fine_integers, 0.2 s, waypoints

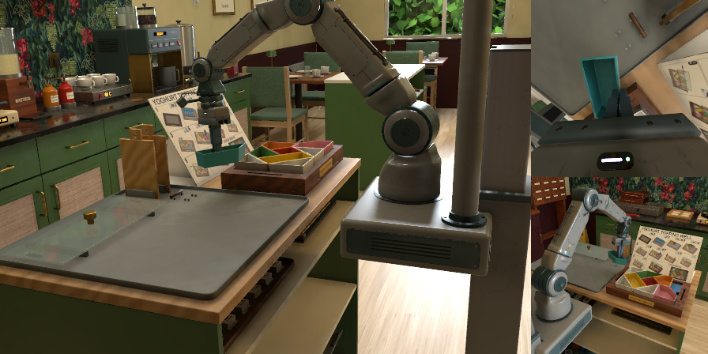R 600 -50 132, -9 5 -99, 82 -57 -10, 3. Base. Camera -136 1302 493, 38 -88 -28, -92 -39 -4
60043,-4956,13187,-27031,-14174,813,293,0,0,0

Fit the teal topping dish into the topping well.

59171,-10345,13446,-27828,-12488,709,1,-2,-2,-4
